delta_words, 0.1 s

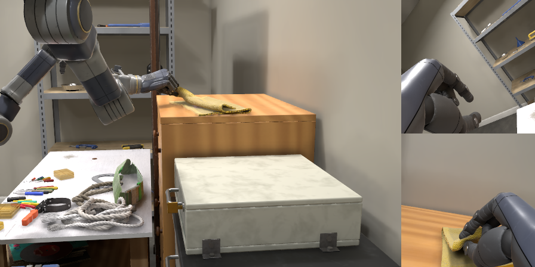R -82 143 1479, 63 57 53, 72 -69 -12, 0, tips 6 42 122, 17 53 125, 7 45 63, -10 44 55, -22 42 51. L -487 65 1554, -22 71 67, 22 71 -67, 7, tips 15 -31 124, 16 -63 125, 7 -43 74, -10 -40 66, -21 -39 59. Camera 1236, 0 19 98, 100 0 0

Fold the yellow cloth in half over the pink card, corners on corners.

R left 3 down 2 away 1t511515495i503482492m500500501r500500500l500500500 L right 0 open 1t501500500i500500500m500500500r500500499l500500499
